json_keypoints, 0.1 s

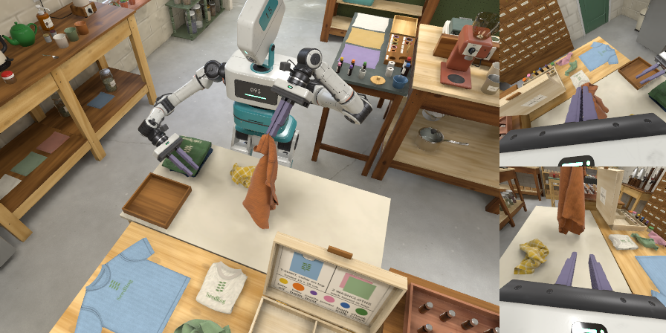R 534 -147 990, 22 85 -47, 97 -25 0, 30. L 520 181 1303, 68 -23 -69, -43 -90 -12, 3. Base. Camera 1251 363 2018, -61 -21 -76, -33 94 0
{"right": {"points": [507.5, -249.6, 1046.2, 510.4, -140.9, 989.8, 558.4, -153.5, 989.9]}, "left": {"points": [437.9, 208.7, 1386.3, 515.0, 170.7, 1301.8, 524.7, 191.1, 1304.5]}, "base": [0.0, 0.0, 0.000]}

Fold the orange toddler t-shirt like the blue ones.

{"right": {"points": [507.8, -249.7, 1046.1, 510.5, -141.0, 989.6, 558.4, -153.4, 989.7]}, "left": {"points": [437.7, 208.7, 1386.4, 514.5, 169.9, 1301.9, 525.0, 191.9, 1304.8]}, "base": [0.1, 0.0, 0.000]}
